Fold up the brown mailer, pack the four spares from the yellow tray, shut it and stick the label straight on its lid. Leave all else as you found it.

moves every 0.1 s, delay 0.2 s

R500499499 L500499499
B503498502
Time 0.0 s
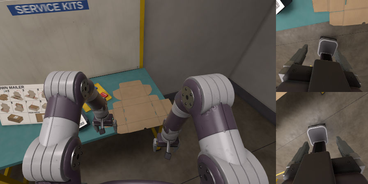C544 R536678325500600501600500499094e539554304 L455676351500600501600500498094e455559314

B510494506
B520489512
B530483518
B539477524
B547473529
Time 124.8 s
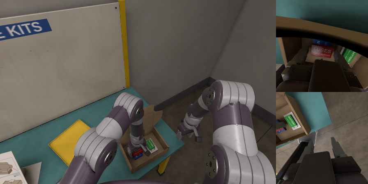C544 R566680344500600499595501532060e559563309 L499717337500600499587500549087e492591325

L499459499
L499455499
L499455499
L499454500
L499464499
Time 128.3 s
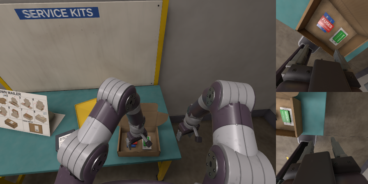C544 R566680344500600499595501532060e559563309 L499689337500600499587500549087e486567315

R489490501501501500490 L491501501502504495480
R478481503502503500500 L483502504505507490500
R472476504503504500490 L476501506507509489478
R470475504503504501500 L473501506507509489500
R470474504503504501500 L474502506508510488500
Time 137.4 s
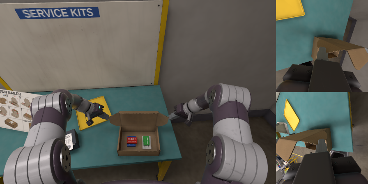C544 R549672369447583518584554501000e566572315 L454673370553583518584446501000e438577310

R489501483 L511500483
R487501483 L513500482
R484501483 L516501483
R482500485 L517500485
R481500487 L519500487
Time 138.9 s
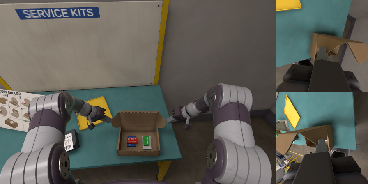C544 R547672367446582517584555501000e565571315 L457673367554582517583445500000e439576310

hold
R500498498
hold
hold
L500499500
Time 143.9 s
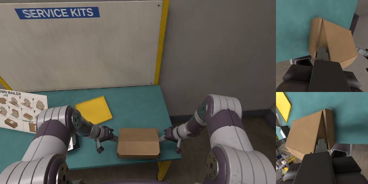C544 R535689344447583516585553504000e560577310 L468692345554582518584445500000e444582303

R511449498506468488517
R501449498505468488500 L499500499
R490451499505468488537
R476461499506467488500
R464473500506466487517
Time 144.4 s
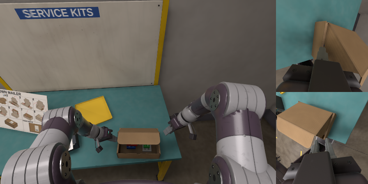C544 R539661344463593500576531557043e554555300 L466698348554582516584445498000e442589307

R455487500506467488500
R450498501506469489517
R449503500505471490500
R450503500506471490517
R450504499506471490500
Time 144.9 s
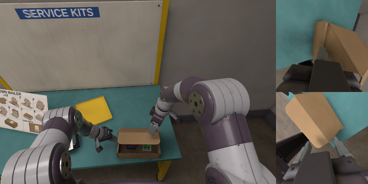C544 R519655344484599495541511591077e542552297 L466698348554582516584445498000e442589307

R453504499505473491500
R469502499503483494500
R488501499502493498500
hold
hold
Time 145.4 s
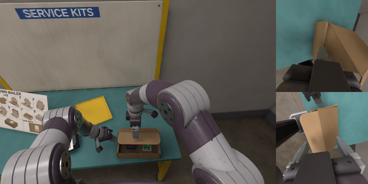C544 R498657345501600500502500600094e525556298 L467698348554582516584445498000e443589307

hold
hold
hold
hold
hold
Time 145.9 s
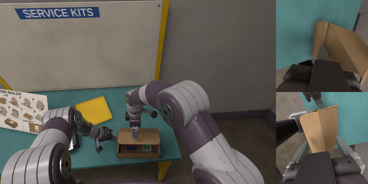C544 R498657345501600500501500600094e525556298 L466698348554582516584445498000e442589307

hold
hold
L501499500
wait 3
R502515498 L505504492
R502531496 L508510487500499500500
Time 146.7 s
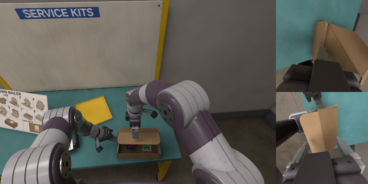C544 R498657345501600500501500600094e525556298 L466698348554582516584445498000e442589307

R502535494 L507514490
R501529491 L504514496
R501524488 L502509498
R501522487
R501524488
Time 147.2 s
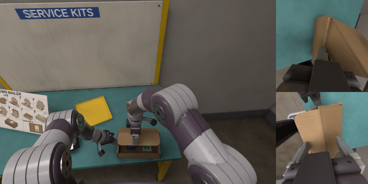C544 R498672342500600500501500600094e521563303 L469703345555582517583445499000e443592308

R501525491
R501523495
R501519500
R501515504
R501513508
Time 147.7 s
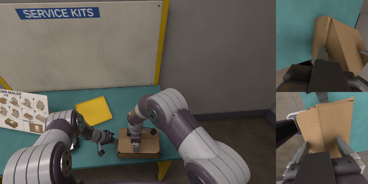C544 R498683338500600500501500600094e519568305 L469702345555582517583444499000e443592308

R501512511
R501512514
R501511518
R501510519
R501506513
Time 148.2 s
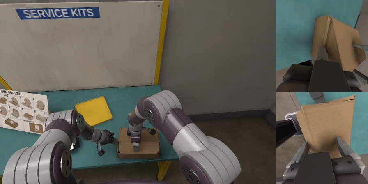C544 R498690344500600500501500600094e517575311 L469702346555582517583444499000e443592308

R501502506
hold
hold
hold
hold
hold
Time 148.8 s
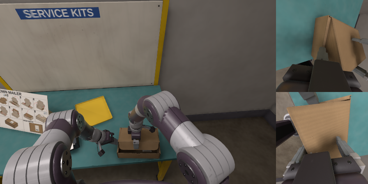C544 R499692347500600499501501600094e518578313 L469702346555582517583444499000e443592308

R501504501505500499500
R501508500509500499500
R501510499510500500500
R501510497508500500500
R500510493505500500500
R500510489501500500500
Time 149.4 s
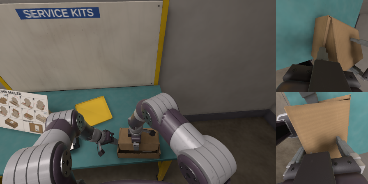C544 R499695346501599511501489599094e516578311 L469702346555582517583444499000e443592308

R501511485495500500500
R501511482491500500500
R501512484489499500500
R501512489489499500500
R501510494
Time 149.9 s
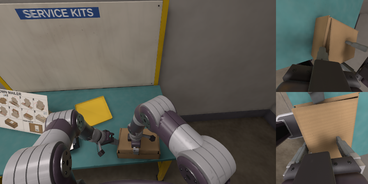C544 R498700341500600507501493600094e515581311 L469703345555582517583444499000e443592308

R501508496496500500500
R501505497
hold
hold
hold
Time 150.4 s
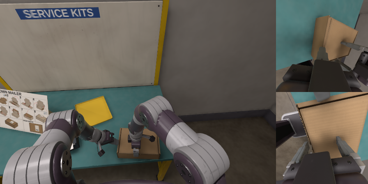C544 R498702340500600502501498600094e514583313 L469703346555582517583444499000e443592308

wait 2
R505482498 L499487499
R509462498497502500500 L496467499500500502500
R516454501499510500500 L493452500499501506500
R523460499499520500483 L491451497497502512520
R530469501499529500500 L488453497493503521500
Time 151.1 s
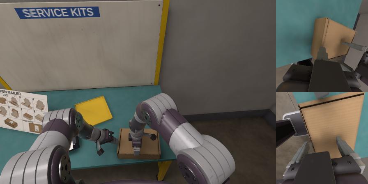C544 R500695339500600501502499600094e517577309 L468697344554582517584445499000e444586304

R534476504499535500477 L485455499490503529531
R536480505499538499500 L484456501490503533500
R537480504499539499490 L484458502491503532500
R537480504499539499500 L488472501495502522500
R537479503500539499489 L494488500498501510500
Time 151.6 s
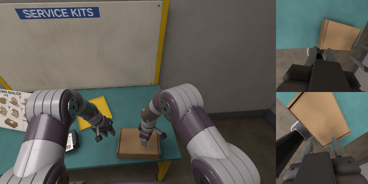C544 R515680341500600501551500586066e529564306 L461673344519598505598480500034e452560300

R536480503500539499500
R536480504500539499489
R537480505499539499500
R535481504499536499500
R523488501499523499500
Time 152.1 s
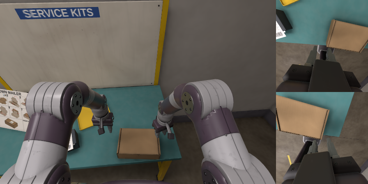C544 R534670343500600501595500533034e541557302 L458666345501600500600499498034e456556299

R509495499500509499500
hold
hold
hold
hold
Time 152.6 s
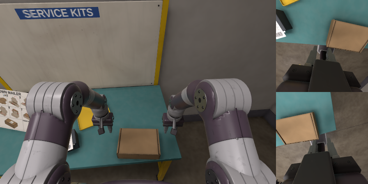C544 R543665345500600500600500499034e546554300 L458666345501600500600499498034e456556299

hold
R500499499
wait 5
L499500499
hold
hold
hold
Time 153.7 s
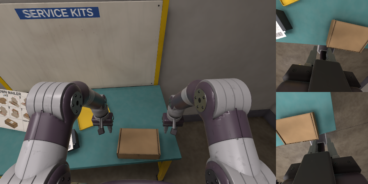C544 R543665345500600500600500499034e546554300 L458666345501600500600499498034e456556299

B497499504
B488497516
B476493534
B464489550
B456486561
B451485566
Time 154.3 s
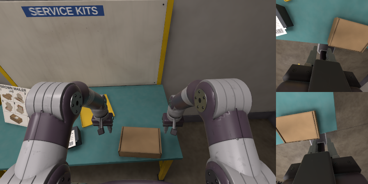C545 R544665343500600500600500499034e546554297 L458666344501600499600499498034e456556296

B451485567
B455486562
B464488551
B475492536
B487496518
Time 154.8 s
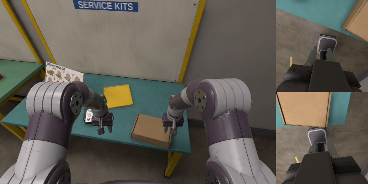C544 R544664345501600500600499499034e546554302 L458666346501600500600499498034e456556301

hold
hold
hold
hold
hold
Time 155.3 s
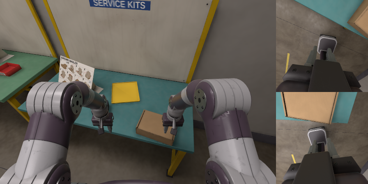C544 R543665345501600500600500499034e546554301 L458666345501600500600499498034e456556299

hold
L499501501501501500500
L497505507503504500500
L493510514507509501500
L488516521512514502500
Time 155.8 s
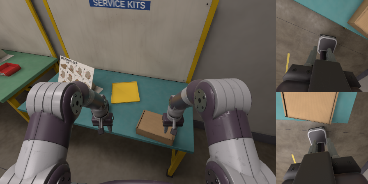C544 R543664345500600500600500499034e546554301 L458666346501600500600500498034e455556300

L484520528516519503500e493512513
L480522534519524506500e491515516
L477522537522528509500e490518517
L476520538525530512500e487521517
L474515536527531516500e485522517
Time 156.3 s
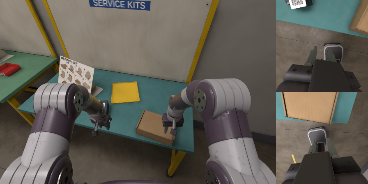C544 R543665345500600500600500499034e546554301 L451675358499598521595508471034e453562305

L473511531527531520500e483525515
L473505526527528523500e483526513
L477501520526525525500e484526513
L480496514524522526500e484525511
L483494508521518525500e486523509
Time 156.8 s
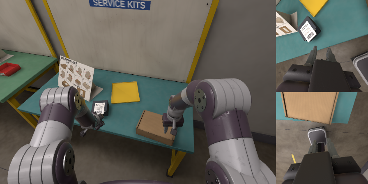C544 R543665344500600500600500499034e546554300 L438683375495578563560553440034e445574314

L486492504518513522500e487521507
L489491501515509519500e489518506
L493492499512506515500
L496494498508504509500
L498497498504502504500
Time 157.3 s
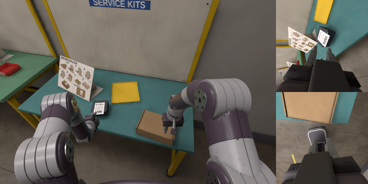C544 R544664345500600500600500499034e546554300 L430680380491549587514587452034e438584318

hold
hold
hold
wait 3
L500512505507500501500
L499525510515500502500
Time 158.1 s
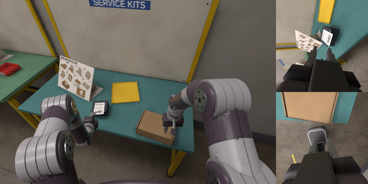C544 R543665345501600500600499499034e546554300 L429679379491542590505591458034e437587318

L498532512519500502500
L498532511519501502500
L498529512519501502500
L498526514518500502500
L498522524513500501500
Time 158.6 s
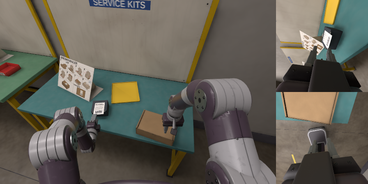C544 R544665345500600500600500499034e546554300 L428691385490520598502598480034e435611322

L498518534507500501500
L497510536503500500500
L498503530
L499499518
hold
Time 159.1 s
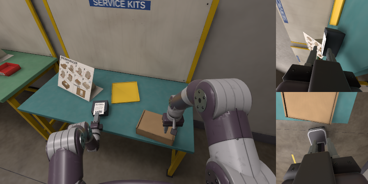C544 R544665344501600500600499499034e546554300 L426702399491500600500600500034e436636323

hold
hold
L501499499500500500466
hold
hold
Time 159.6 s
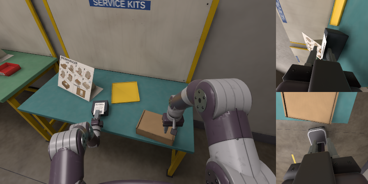C544 R543664344501600500600499499034e546554300 L426702404491500600500600500034e437637324

L500495500
hold
L500499500
hold
hold
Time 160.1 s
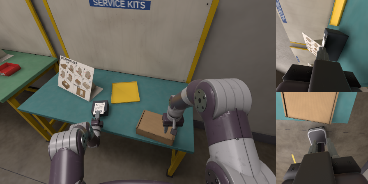C544 R543664345500600500600500499034e546554300 L426702404491500600500600500000e437637324

hold
hold
hold
hold
L501489494
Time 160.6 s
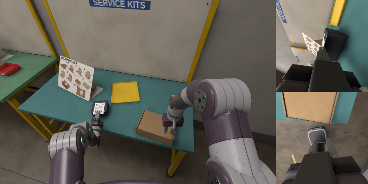C544 R543665345501600500600499499034e546554300 L426702404491500600500600500000e437637324

L502478487
L504471473
L510469464
L526477467501503501500
L544487475501506501500
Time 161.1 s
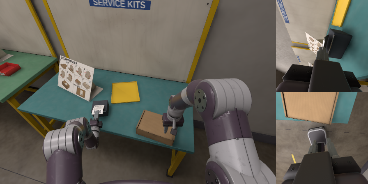C544 R544665344501600500600499499034e546554300 L427693396490501600500600499000e436628324

L554494483501507500500
L558497486501507500500
L559499487501507500500
R500500502500501500509 L559500487500508500500
R498502516500506500500 L558499487501508500500
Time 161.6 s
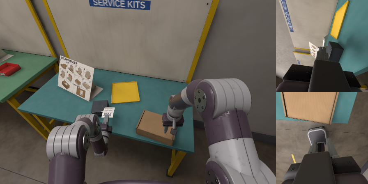C544 R543665345501600500600499499034e546554300 L451689385500500600500600500000e449620324

R497504532500512500512 L558500488501507500500
R496505541500516500500 L558501488500507500500
R496505542501516501509 L557500488500507500500
R495505541501516501500 L557499487500508500500
R496504538501515500500 L557499487500508500500
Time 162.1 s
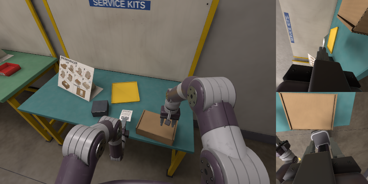C544 R542666358501600499598499481060e545559308 L481689379513500599500600500000e471620321

R497502524501510500500 L557499488500507500500
L557499488500507500500
R499499500 L558499487500508500500
L557499487500508500500
L557499487500507500500
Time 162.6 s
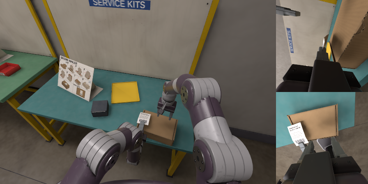C544 R541668371500600500593500464060e544567317 L514689373526500596500600500000e494621310

L553499489500507500500
L533500492
L512499497
R499499499 L500499499
hold
